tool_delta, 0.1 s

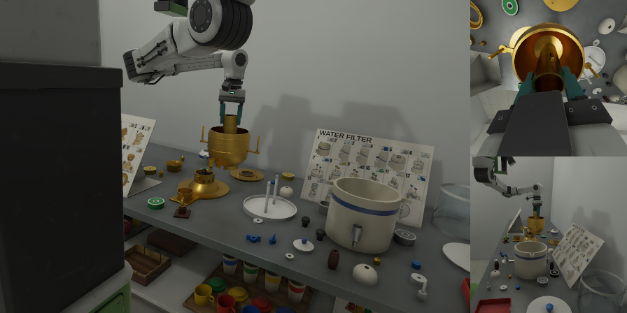R -2 187 1111, 0 100 0, 100 0 -9, 53. Base. Camera 469, 2 28 96, 100 -9 0

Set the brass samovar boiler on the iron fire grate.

R491466498500499500490 B500500500
